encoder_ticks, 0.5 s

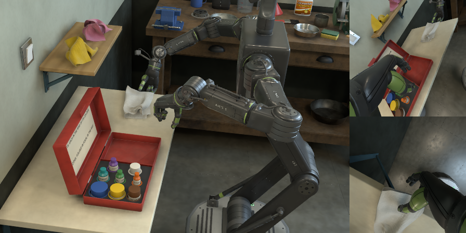R joints 57 55 -81 79 -79 47 -69, 529 -242 816, 25 89 -38, 4 -40 -91, 72, tips 15 2 125, 23 92 126, 6 88 126, -10 40 66, -21 39 60. L joints 86 104 -78 130 107 -54 -16, 340 336 1054, 8 -6 -100, -78 62 -10, 40, tips 15 -19 124, 24 -74 125, 6 -75 125, -10 -40 66, -22 -39 60. Torso joints 443. Base. Camera 212 1746 1965, 6 -84 -53, -99 -10 5
2696,2676,1128,2949,1152,2579,1260,72,15,2,125,23,92,126,6,88,126,-10,40,66,-21,39,60,3025,3236,1159,3522,3262,1432,1863,40,15,-19,124,24,-74,125,6,-75,125,-10,-40,66,-22,-39,60,443,0,0,2048

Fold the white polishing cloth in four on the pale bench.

2678,2680,1158,2933,1220,2593,1207,51,15,13,124,23,82,126,6,81,126,-10,41,66,-21,39,59,3025,3236,1159,3522,3262,1432,1863,40,15,-19,124,23,-74,125,6,-74,125,-10,-40,67,-21,-39,60,443,0,0,2048
